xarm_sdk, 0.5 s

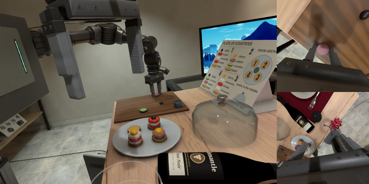R 431 -213 305, 0 0 -100, -64 -77 0, 110. L 569 494 26, 0 0 -100, -81 -58 0, 42. Base. Camera 464 -451 349, 0 95 -30, 99 -5 -15
right.set_servo_cartesian([430.9, -212.9, 305.1, -179.9, 0.1, -40.0])
right.set_gripper_position(850)
left.set_servo_cartesian([569.1, 493.9, 26.2, 180.0, 0.0, -54.2])
left.set_gripper_position(324)
base.move(0.0, 0.0, 0.0)

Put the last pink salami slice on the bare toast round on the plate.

right.set_servo_cartesian([430.9, -212.7, 305.1, -179.9, 0.1, -40.0])
left.set_servo_cartesian([563.8, 482.5, 38.5, 180.1, -0.1, -54.2])
left.set_gripper_position(293)
base.move(0.1, 0.0, 0.0)
